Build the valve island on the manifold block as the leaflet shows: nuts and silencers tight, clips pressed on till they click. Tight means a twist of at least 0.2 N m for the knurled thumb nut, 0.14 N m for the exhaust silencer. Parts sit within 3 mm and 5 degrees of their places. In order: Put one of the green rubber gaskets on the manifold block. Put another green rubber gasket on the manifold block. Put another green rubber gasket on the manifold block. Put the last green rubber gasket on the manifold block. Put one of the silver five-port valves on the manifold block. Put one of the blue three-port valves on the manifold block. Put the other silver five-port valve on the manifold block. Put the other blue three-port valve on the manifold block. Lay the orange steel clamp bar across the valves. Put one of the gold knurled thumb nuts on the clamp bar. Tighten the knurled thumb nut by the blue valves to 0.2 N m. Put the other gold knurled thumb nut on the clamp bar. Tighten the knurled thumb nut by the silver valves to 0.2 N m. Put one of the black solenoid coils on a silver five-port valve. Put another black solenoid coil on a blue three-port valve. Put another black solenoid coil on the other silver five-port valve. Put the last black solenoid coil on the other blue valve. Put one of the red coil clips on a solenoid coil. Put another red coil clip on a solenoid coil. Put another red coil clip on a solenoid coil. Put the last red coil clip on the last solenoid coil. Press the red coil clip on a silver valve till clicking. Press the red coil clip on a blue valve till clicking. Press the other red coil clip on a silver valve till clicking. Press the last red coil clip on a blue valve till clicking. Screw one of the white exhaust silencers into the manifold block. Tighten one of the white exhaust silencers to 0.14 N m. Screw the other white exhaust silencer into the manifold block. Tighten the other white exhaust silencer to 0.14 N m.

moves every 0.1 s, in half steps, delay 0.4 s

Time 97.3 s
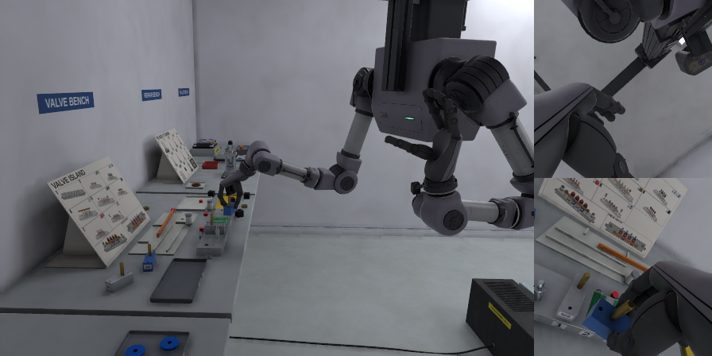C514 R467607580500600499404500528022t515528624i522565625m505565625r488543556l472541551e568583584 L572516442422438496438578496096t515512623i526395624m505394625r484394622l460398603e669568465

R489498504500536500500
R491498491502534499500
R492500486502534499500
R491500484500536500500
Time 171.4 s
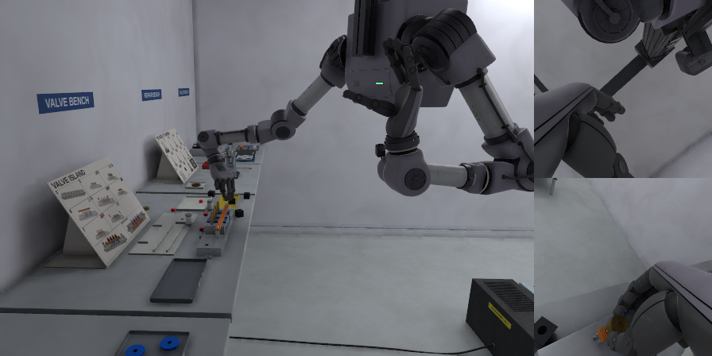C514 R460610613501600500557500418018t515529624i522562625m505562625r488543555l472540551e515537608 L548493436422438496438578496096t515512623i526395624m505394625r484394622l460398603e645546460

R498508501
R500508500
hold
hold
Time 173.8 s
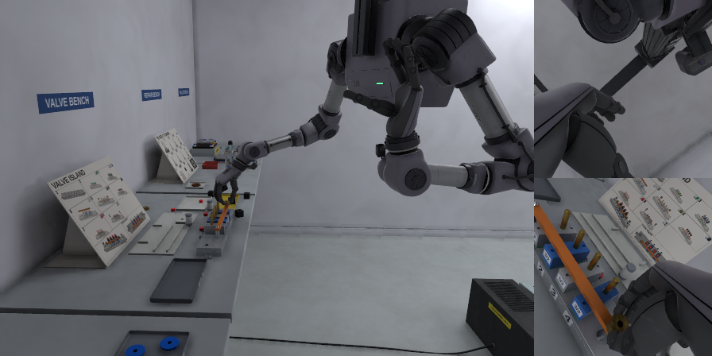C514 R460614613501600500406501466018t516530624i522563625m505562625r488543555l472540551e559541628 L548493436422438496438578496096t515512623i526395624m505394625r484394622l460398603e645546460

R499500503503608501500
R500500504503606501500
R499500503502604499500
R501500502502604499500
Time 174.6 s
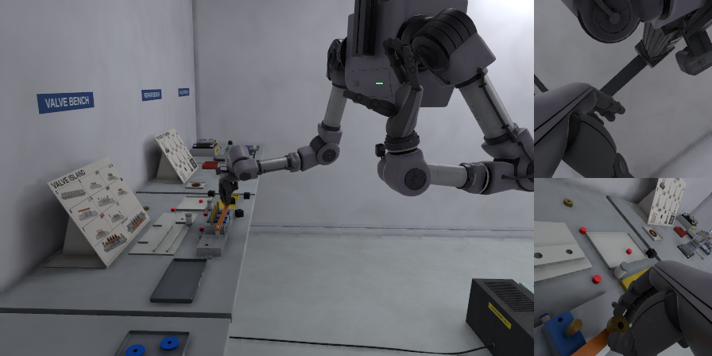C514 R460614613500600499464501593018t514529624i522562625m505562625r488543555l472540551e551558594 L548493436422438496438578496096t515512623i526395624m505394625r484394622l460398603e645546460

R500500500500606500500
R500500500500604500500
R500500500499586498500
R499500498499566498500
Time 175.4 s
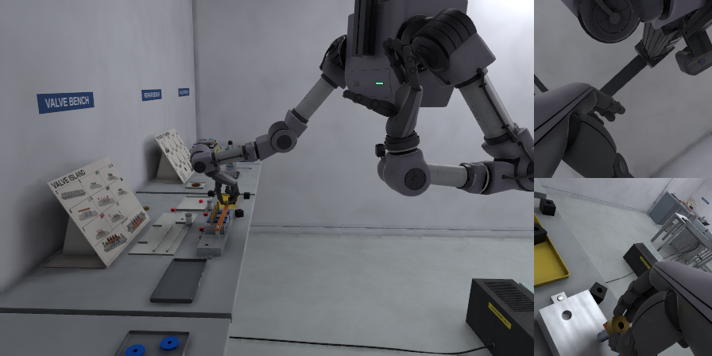C514 R460614613500600501593499538018t513529624i522562625m505563625r488543555l472540551e512544585 L548493436422438496438578496096t515512623i526395624m505394625r484394622l460398603e645546460

Rt503516495i500494498m500490496
R497504499t501506499i500498500m500496499
R498504501500496500500t500499500i500501500m500501500
R500506500500490500500
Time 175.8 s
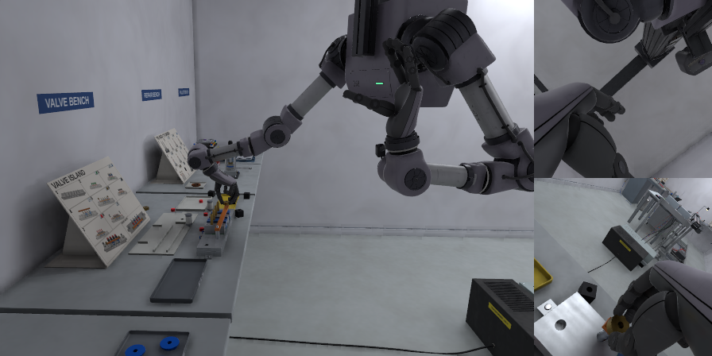C514 R460614613501600501598499520018t514529624i522562625m505563625r488543555l472540551e508541586 L548493437422438496438578496096t515512623i526395624m505394625r484394622l460398603e645546460

R500506500500468500500t500499500
R499504498500442500500t500499500i500501500m500500499
R501502497500418500500t500497500i500503500m500502500
R500500500498402501500t500493500i501507500m500507500r500499503l500499502
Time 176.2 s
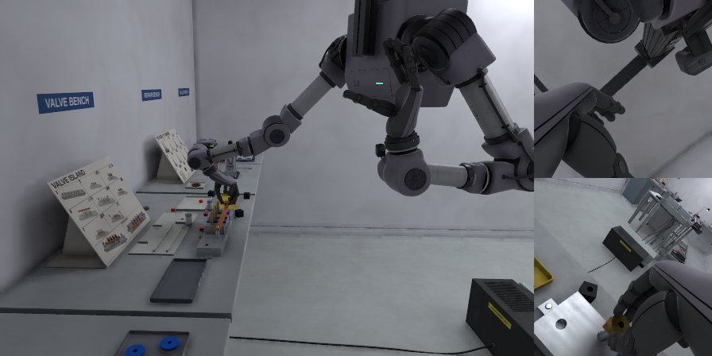C514 R460614613501600500598499522020t514529624i522563625m505564625r488543555l472540551e508540586 L548493436422438496438578496096t515512623i526395624m505394625r484394622l460398603e645546460

R501500502501396502500t500495500i501508500m500507500r500498506l501498505
R501502502501396502500i500505500r500497507l501498506
R502502499500396500500t501500500i500501500m500501500r500498506l500499505
R501500502500394500500r500500505l500500504
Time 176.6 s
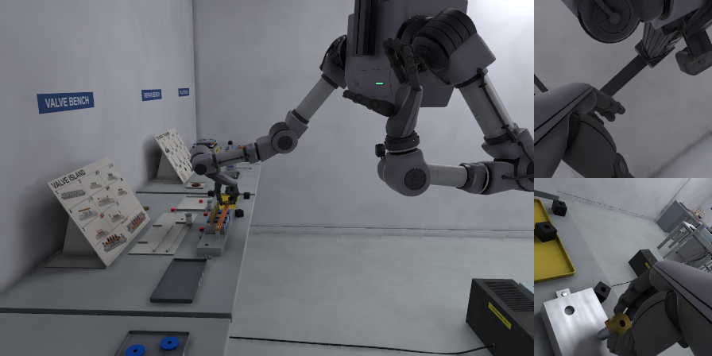C514 R460615613501600500581499559024t514527624i522565625m505565625r488543555l472540551e516547584 L548493436422438496438578496096t515512623i526395624m505394625r484394622l460398603e645546460

R501500502501394502500
R501500502499394503500
R500500500498396501500r500500501
R501498502498394501500
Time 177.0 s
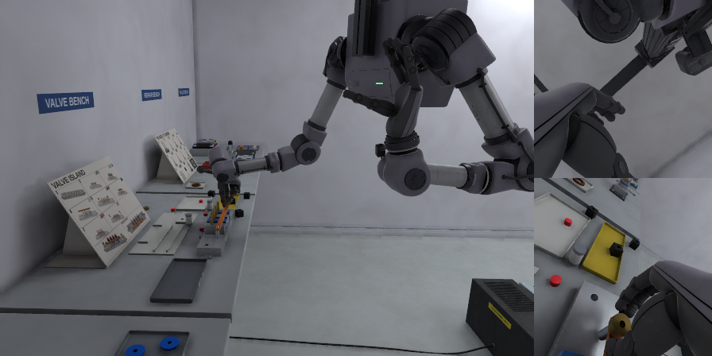C514 R460615613501600500515500599035t514522624i523572625m505572625r489540563l473538557e537557586 L548493436422438496438578496096t515512623i526395624m505394625r484394622l460398603e645546460

R501498502499394503500
R500498500498394501500
R500498500498396501500
R498498501496398502500
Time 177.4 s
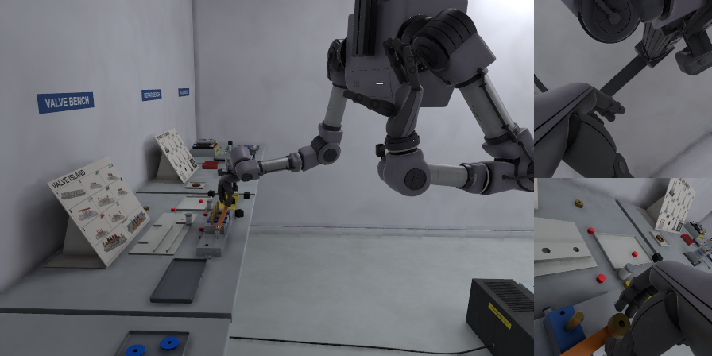C514 R460615613501600500440501580034t515522624i523572625m505571625r489540566l473538559e556558599 L548493436422438496438578496096t515512623i526395624m505394625r484394622l460398603e645546460

R499498503496404500500
R499498503497412499500
R499498503497414499500
R498498501497416499500
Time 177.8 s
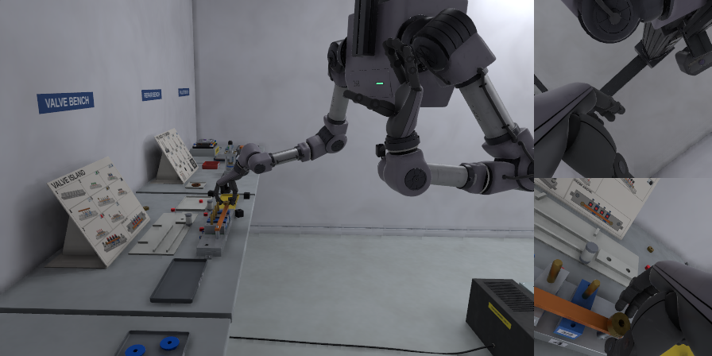C514 R460615613501600502401501513034t515522624i523572625m505571625r489540566l473538559e563549617 L548493436422438496438578496096t515512623i526395624m505394625r484394622l460398603e645546460

R498496501497412499500
R497496499497406499500
R499498498497398499500
R505500497498394496500
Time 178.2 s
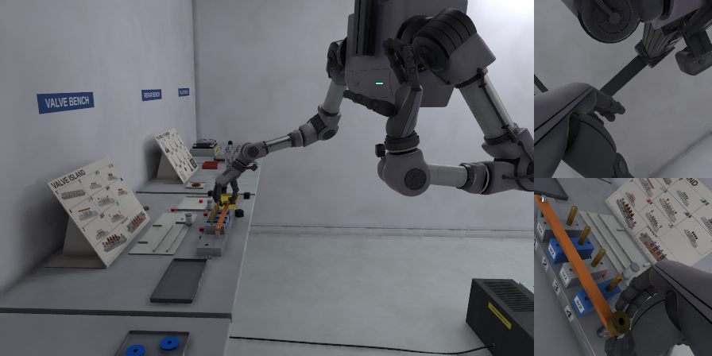C514 R460616613501600502415502447034t515522624i523572625m505571625r489540566l473538559e555539630 L548493436422438496438578496096t515512623i526395624m505394625r484394622l460398603e645546460

R502500499499394498500i500499500
R500500500501396497500
R502500499503394496500
R501500497503394496500
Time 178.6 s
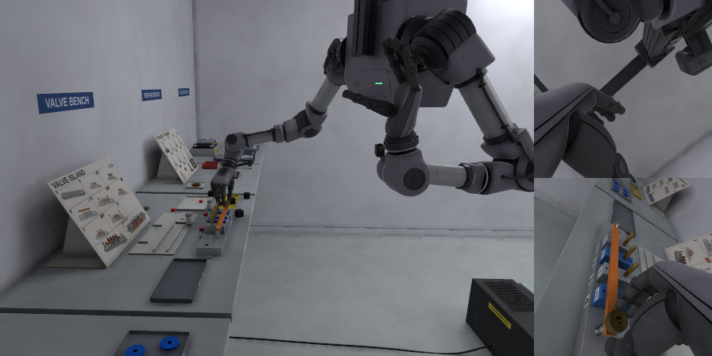C514 R459615613499600501470501404035t515522624i523572625m505571625r489540566l473538559e538538626 L548493437422438496438578497096t515512623i526395624m505394625r484394622l460398603e645546460

R500498496503398496500
R501496497503412496500
R502496499503436496500
R501498502504464498500
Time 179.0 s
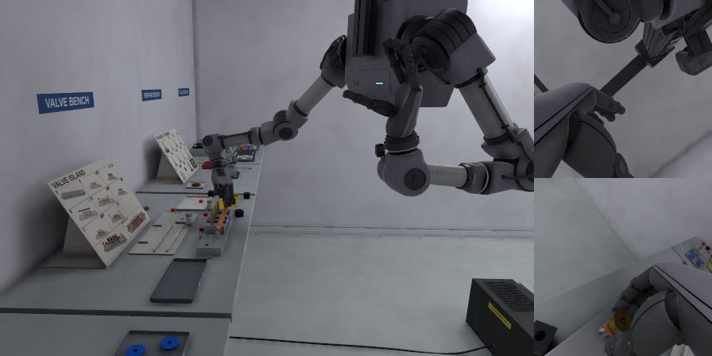C514 R460615614498600500548501412034t515522624i523571625m505571625r489540566l473538559e514537607 L548493436422438496438578497096t515512623i526395624m505394625r484394622l460398603e645546460

hold
hold
hold
Rt500502500i500498500m500499500
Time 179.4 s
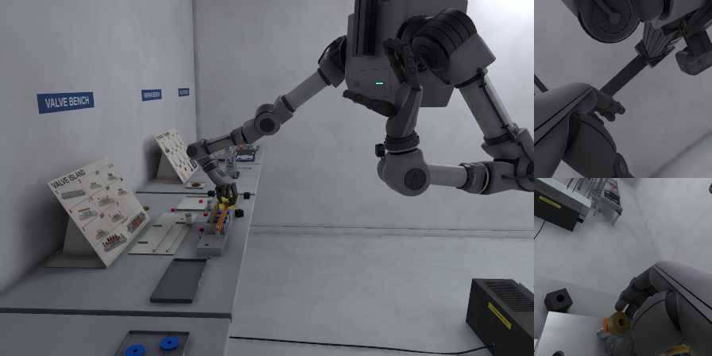C514 R460615613500600499591500459034t515522624i523571625m505571625r489540566l473538559e500531592 L548493436422438496438578496096t515512623i526395624m505394625r484394622l460398603e645546460

Rt500505500i500495500m500495500
hold
R500500500502502499500t500505500i500495500m500495500
R502500499502504499500t500504500i500495500m500495500
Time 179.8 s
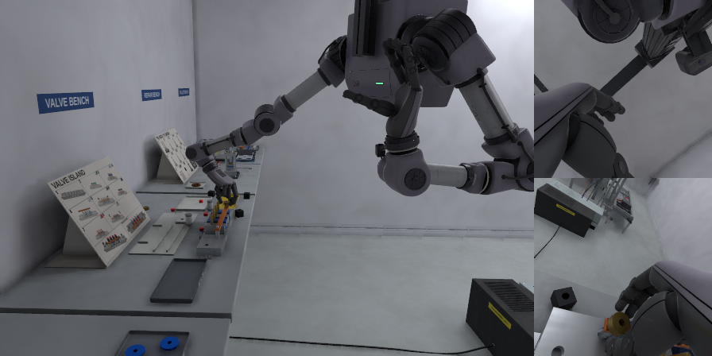C514 R460615613500600500593500464034t515522624i523571625m505571625r489540566l473538559e500531591 L548493436422438496438578496096t515512623i526395624m505394625r484394622l460398603e645546460

R499500498500508500500t500504500i500495500m500495500
R500502500500532500500t500499500i500500499m500495500
R498500501501558502500t500505498i500498499m500499499r500500499
R498500501501582502500t501511497i500494499m500496498r500500497l500500498
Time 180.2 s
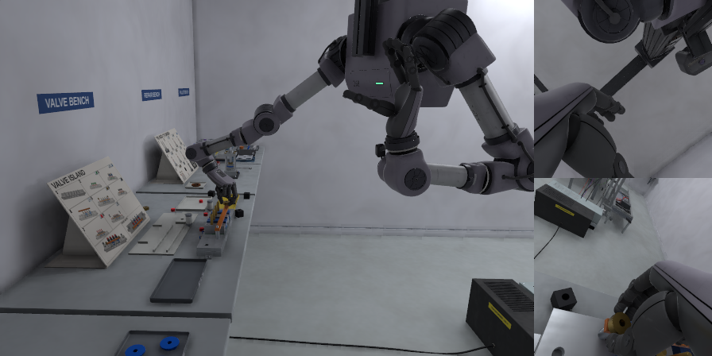C514 R460615613500600501593500463023t515528624i522566625m505566625r489540566l473538559e500531591 L548493436422438496438578496096t515512623i526395624m505394625r484394622l460398603e645546460

R501502502499598503500t501516496i499491498m500493497
R499500503499602503500m500492497r500500497l500500498
R500500500499604503500t501513496i499491497r500500497l500500498
R498500501497606504500l500500498
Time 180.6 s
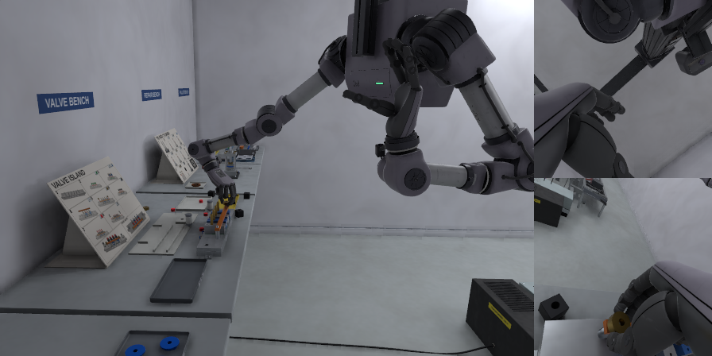C514 R460615613500600502576501435021t515529624i522565625m505564626r489540566l473538559e502532595 L548493436422438496438578496096t515512623i526395624m505394625r484394622l460398603e645546460

R498500501497606504500r500500497l500500498
R498500501499608503500m500493497r500500497l500500498
R498500501499606503500
R498500501500598504500t502514496r500501497l500501498
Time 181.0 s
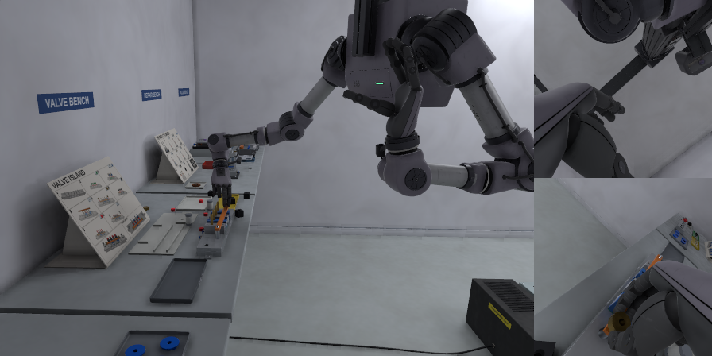C514 R460615613501600503510502401019t515530624i522564625m505564625r489540562l473538556e523539614 L548493436422438496438578496096t515512623i526395624m505394625r484394622l460398603e645546460

R498500501500590504500
R498500501500588504500
R498498501500588504500m500494498r500501499l500501498
R498498501502592504500
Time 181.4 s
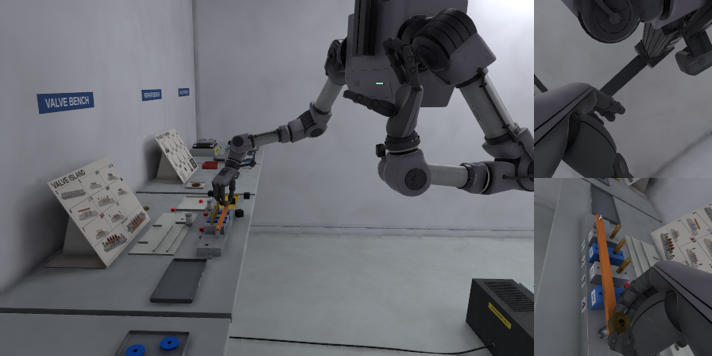C514 R460615613502600501436503423019t515530624i522564625m505564625r489540558l473538554e546537629 L548493436422438496438578496096t515512623i526395624m505394625r484394622l460398603e645546460

R498498501504596503500
R498498501503604501500
R498498501501604502500
R498498501504604503500
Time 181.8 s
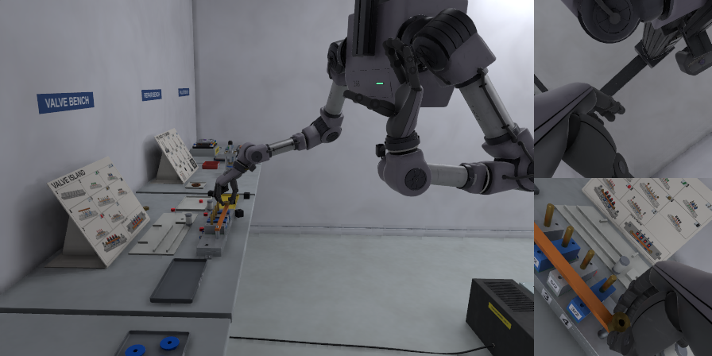C514 R460615613501600500402501480019t516530624i522564625m505564625r488542556l472539552e560542627 L548493436422438496438578496096t515512623i526395624m505394625r484394622l460398603e645546460

R496498502503608501500
R496498502503608501500
R499498503502606499500
R499498503502606499500
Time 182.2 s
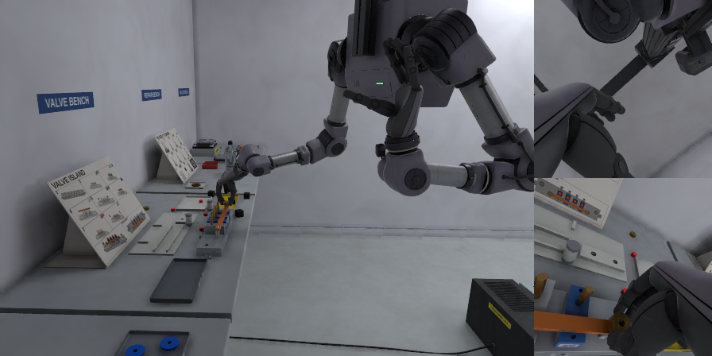C514 R460615613501600499416501554019t515530624i522564625m505563625r488542556l472540551e562553610 L548493436422438496438578496096t515512623i526395624m505394625r484394622l460398603e645546460

R498498501502606499500
R498498501501606497500
R498498501501606497500
R498498501501606497500
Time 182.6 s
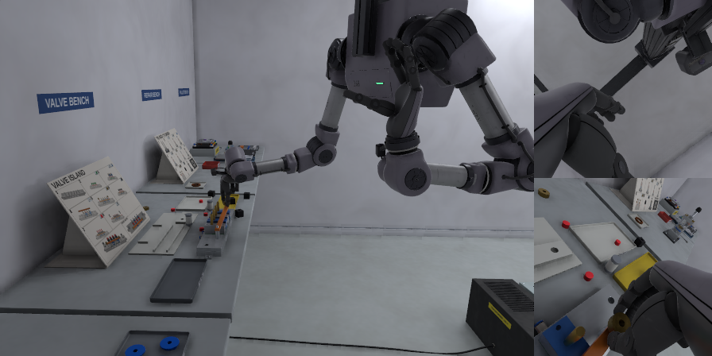C514 R460615613499600499481500598019t515529624i522563625m505563625r488542556l472540551e549559593 L548493436422438496438578496096t515512623i526395624m505394625r484394622l460398603e645546460

R501498502499606498500
R500496500499600498500
R500496500499582498500
R500498500499556498500
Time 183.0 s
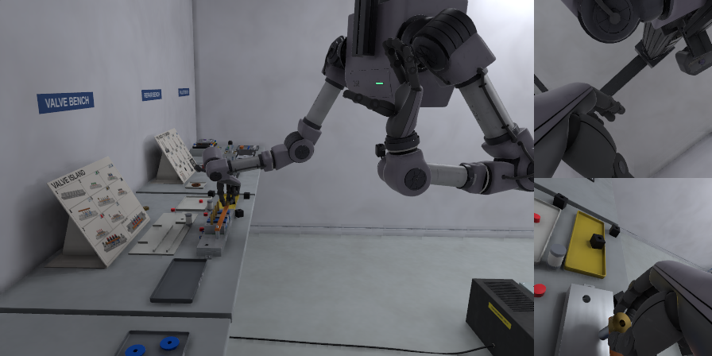C514 R460615613499600501557500582019t514529624i522563625m505564625r488542556l472540551e528554584 L548493436422438496438578496096t515512623i526395624m505394625r484394622l460398603e645546460

R500496500497530499500
hold
R500498500
hold
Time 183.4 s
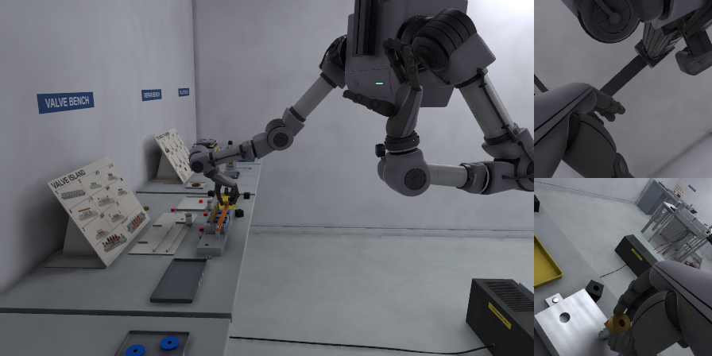C514 R460615613500600502596500529019t514529624i522563625m505564625r488542556l472540551e511543584 L548493436422438496438578496096t515512623i526395624m505394625r484394622l460398603e645546460

Rt502510498i500495499m500496499r500501500
Rt500502500i500499500m500499500r500501500
R500498500500498500500t500499500i500501500m500501500r500499500
R500498500500496500500r500499500
R500498500500488500500t500499499m500501499
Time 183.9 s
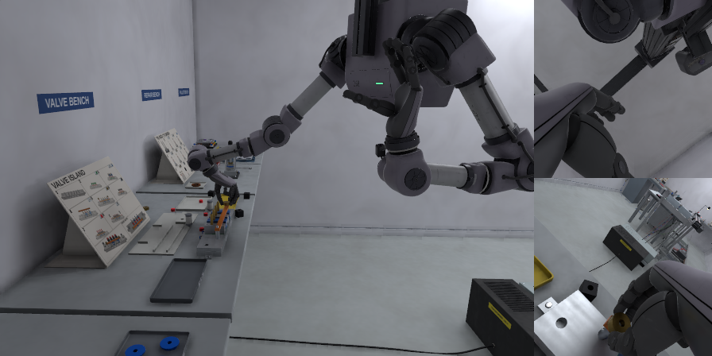C514 R460615613500600501598500521019t515529624i522563625m505564625r488542556l472540551e508540585 L548493436422438496438578496096t515512623i526395624m505394625r484394622l460398603e645546460

R500500500500464500500i500501500m500501500
R500502500500436500500t500496500i500504500m500504500
R502502499500416500500t500495500i501506500m500506500r500499504l500499503
R500502500500400500500r500499505l500499504
R502502499502394499500t500498500r500499507l500499505
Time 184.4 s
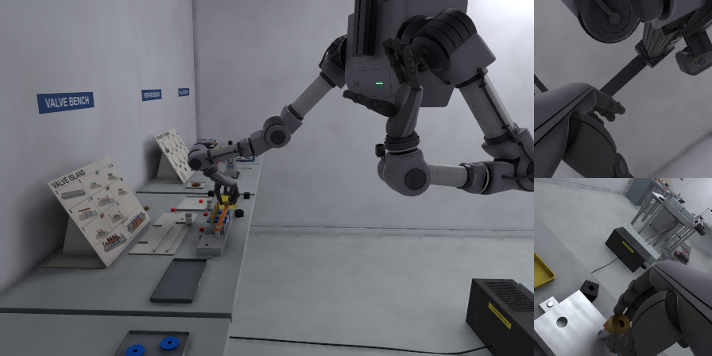C514 R460615613500600501597500525023t515527624i522565625m505565625r488542556l472540551e509541585 L548493436422438496438578496096t515512623i526395624m505394625r484394622l460398603e645546460

R502500499502394499500r500499506l500499505
R500500500500396500500l500499504
R499500503500394500500r500500503
R501500502500394500500
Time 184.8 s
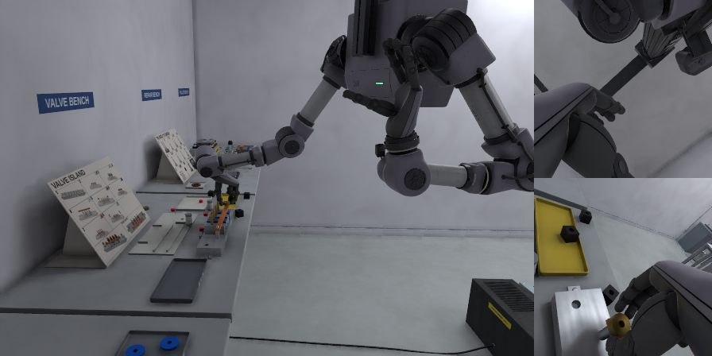C514 R460615613500600500566500575032t515523624i523570625m505571625r488541559l473539554e522551584 L548493436422438496438578496096t515512623i526395624m505394625r484394622l460398603e645546460

R500500500498396501500l500500501
R500502500498394501500
R501500502498396501500
R500500500496396502500
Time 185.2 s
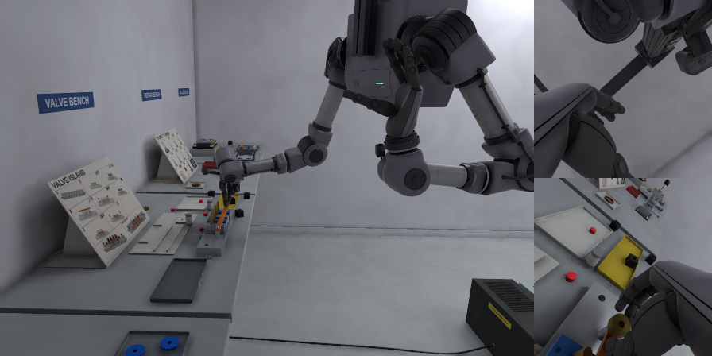C514 R460615613501600501490499600034t515522624i523571625m505572625r489540565l473538559e544558589 L548493436422438496438578496096t515512623i526395624m505394625r484394622l460398603e645546460

R498500501496394502500
R498498501496396502500
R498498501497400499500
R499498503497406499500
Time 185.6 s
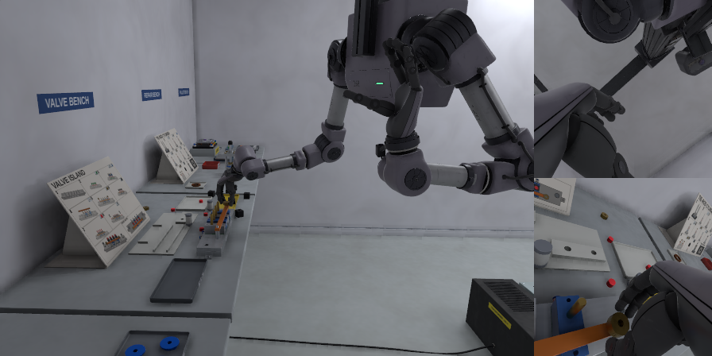C514 R460615613502600502423500564034t515522624i523571625m505572625r489540566l473538560e560556604 L548493436422438496438578496096t515512623i526395624m505394625r484394622l460398603e645546460

R499498503497412499500
R499498503497414499500
R498498501496414497500
R496498502496410497500
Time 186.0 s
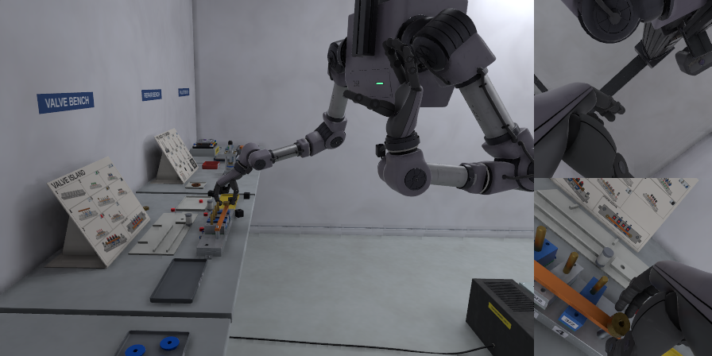C514 R460615613501600502401501490034t515522624i523571625m505572625r489540566l473538560e562546622 L548493436422438496438578496096t515512623i526395624m505394625r484394622l460398603e645546460

R496496500496404497500
R501498497496398497500
R509502495498394496500
R502500499499394498500
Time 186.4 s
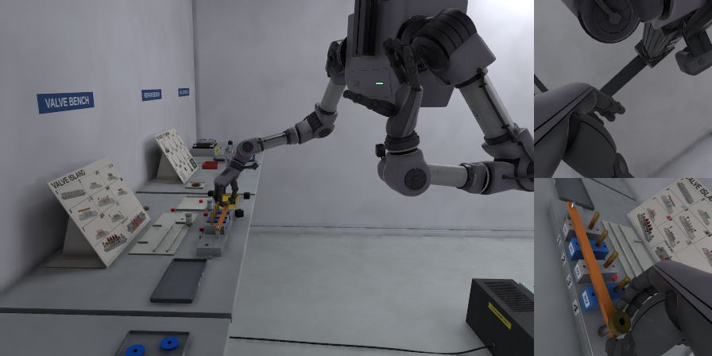C514 R460616613501600503429502430034t515522624i523571625m505572625r489540566l473538560e551538630 L548493436422438496438578496096t515512623i526395624m505394625r484394622l460398603e645546460

R498500501501396497500
R500500500503394496500
R501498497503394496500
R500498496503404496500
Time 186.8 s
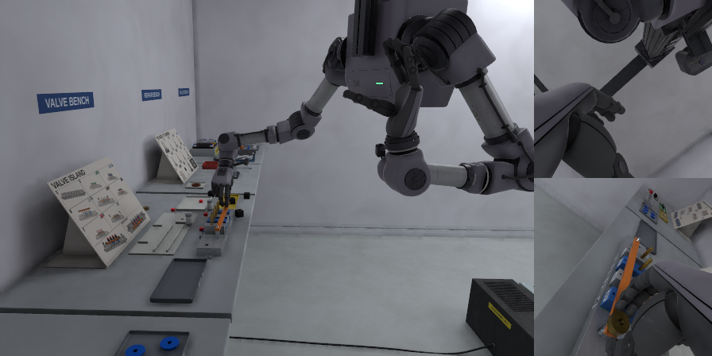C514 R460615613499600501497501400034t515523624i523571625m505572625r489540566l473538560e531539620 L548493436422438496438578497096t515512623i526395624m505394625r484394622l460398603e645546460

R501498497503420496500
R500498500504444498500
R501500502504474498500
hold
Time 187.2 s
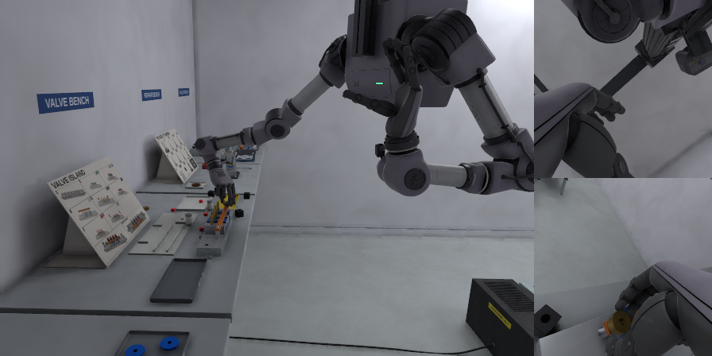C514 R460615613499600500569501428034t515523624i523571625m505571625r489540566l473538560e507535600 L548493436422438496438578497096t515512623i526395624m505394625r484394622l460398603e645546460

hold
hold
Rt500502500i500497500m500497500
R500498500t500504500i500495500m500495500
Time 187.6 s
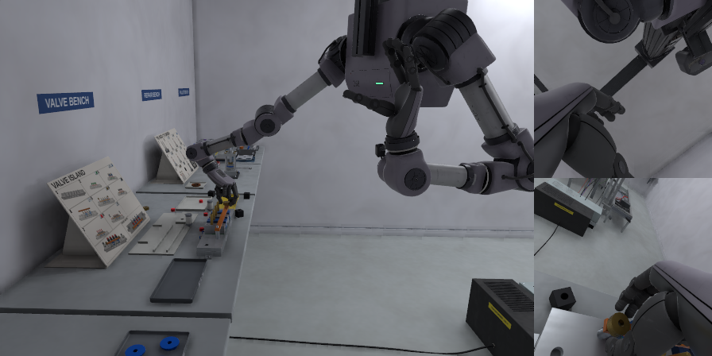C514 R460615613500600500593500464034t515523624i523571625m505571625r489540566l473538560e500531591 L548493436422438496438578496096t515512623i526395624m505394625r484394622l460398603e645546460

Rm500495500
Rt500503500i500495500m500495500
R500500500500502500500t500503500i500495500m500495500
R500500500500510500500i500495500m500495500
